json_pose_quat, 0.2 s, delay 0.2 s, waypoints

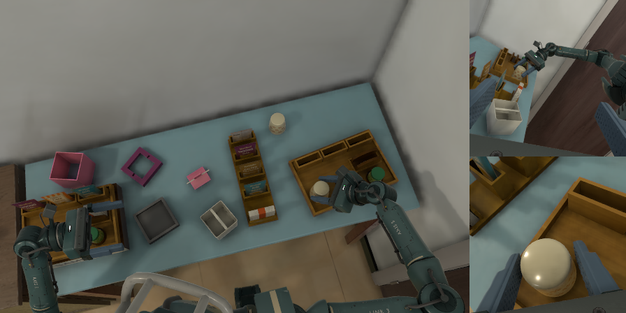R 382 -434 57, 43 56 -71, 79 -61 0, 56. L 356 103 288, -3 -100 -7, -95 1 32, 110. Base. Camera 89 -195 1236, 36 -1 -93, -23 -97 -7
{"right": {"position": [0.382, -0.434, 0.057], "rotation": [0.168, -0.829, -0.407, -0.344], "gripper": 0.056}, "left": {"position": [0.356, 0.103, 0.288], "rotation": [0.560, 0.586, -0.437, 0.389], "gripper": 0.110}, "base": [0.000, 0.000, 0.000]}

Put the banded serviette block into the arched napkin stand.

{"right": {"position": [0.382, -0.434, 0.059], "rotation": [0.164, -0.828, -0.413, -0.342], "gripper": 0.064}, "base": [-0.001, 0.000, 0.000]}
